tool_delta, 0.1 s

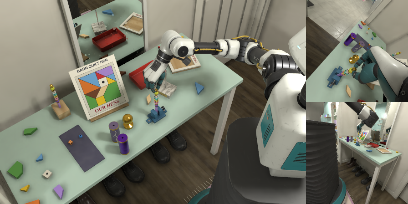R -5 1020 879, 0 100 0, -74 0 -67, 2, tips 13 34 124, 16 58 126, 6 44 72, -10 41 64, -22 40 57. Base. Camera 2019, -1 78 62, 100 2 0

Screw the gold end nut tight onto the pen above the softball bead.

R501500500500500500505t503495500i500505500m500500500r500500499l500500500 B500500500
